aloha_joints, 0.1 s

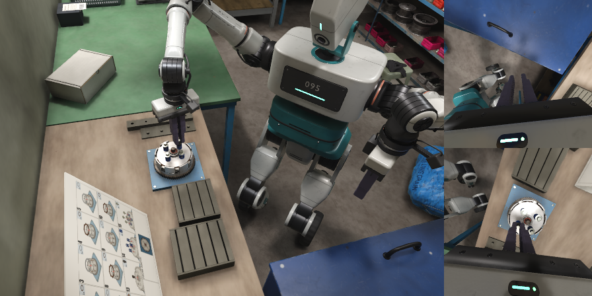R joints -34 138 34 99 -53 75 150, 453 -293 109, 0 0 -100, 89 -46 0, 9. L joints 142 48 -117 102 -55 98 -51, 399 249 206, 0 0 -100, 99 -17 0, 20. Torso joints 280. Base. Camera 989 171 855, -58 -33 -74, -54 84 5
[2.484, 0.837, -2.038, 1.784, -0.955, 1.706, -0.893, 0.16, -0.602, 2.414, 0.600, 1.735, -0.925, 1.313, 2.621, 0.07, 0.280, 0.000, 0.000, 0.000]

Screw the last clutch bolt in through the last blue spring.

[2.484, 0.837, -2.038, 1.785, -0.955, 1.706, -0.894, 0.16, -0.601, 2.416, 0.598, 1.734, -0.923, 1.313, 2.628, 0.19, 0.280, 0.000, 0.000, 0.000]
